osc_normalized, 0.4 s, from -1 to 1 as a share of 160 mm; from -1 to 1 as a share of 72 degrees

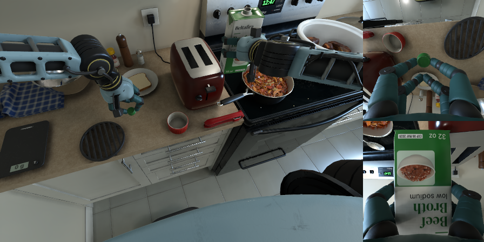R 558 -354 303, 89 -15 -43, 15 99 -4, 80, tips 19 -49 131, 19 47 132, -19 47 131, -19 -49 132. L 495 37 202, 18 -13 -98, 9 99 -11, 20, tips 19 19 131, 19 -18 131, -19 -5 130, -19 5 130. Camera 122 -24 642, 51 -16 -85, -30 -96 0

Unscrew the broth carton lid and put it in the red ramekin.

[-0.056, -0.526, -0.176, -0.112, 0.028, -0.085, -0.16, 0.000, 0.000, 0.000, 0.000, 0.000, 0.000, 0.000, 0.000, 0.000, 0.000, 0.000, 0.000, -0.002, -0.223, -0.111, -0.010, -0.018, -0.035, 0.92, 0.000, 0.000, 0.000, 0.000, 0.000, 0.000, 0.000, 0.000, 0.000, 0.000, 0.000, 0.000]
